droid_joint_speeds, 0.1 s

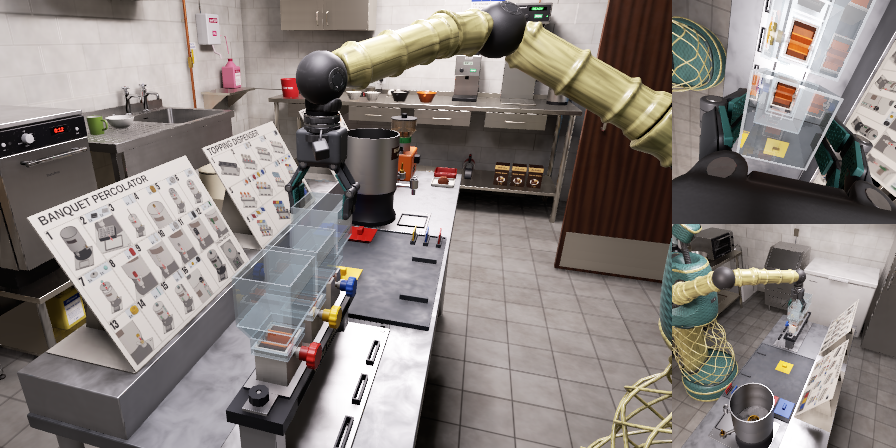R joints 121 13 61 78 -56 -78 -32, 832 49 319, 0 0 -100, 100 -8 0, 88. Torso joints 616. Base. Camera 642 829 614, 19 -91 -38, -98 -21 0

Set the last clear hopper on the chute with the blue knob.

[-0.04, 0.00, -0.04, 0.02, -0.02, 0.06, 0.00, 0.32, -0.001, 0.000, 0.000, 0.00]
